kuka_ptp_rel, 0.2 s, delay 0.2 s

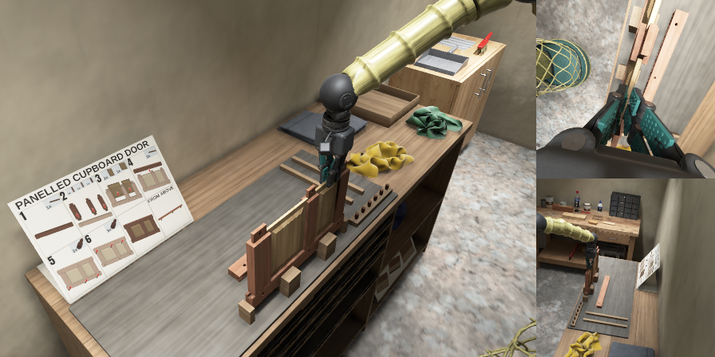R joints 135 6 40 91 -35 -59 -30, 756 55 277, -2 1 -100, 98 -22 -2, 7. Torso joints 679. Base. Camera 487 867 918, 39 -69 -61, -87 -49 0

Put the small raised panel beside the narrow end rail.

PTP_REL {A1 -0.03, A2 -0.02, A3 0.01, A4 -0.05, A5 0.01, A6 -0.03, A7 -0.02}
GRIP(5.2)
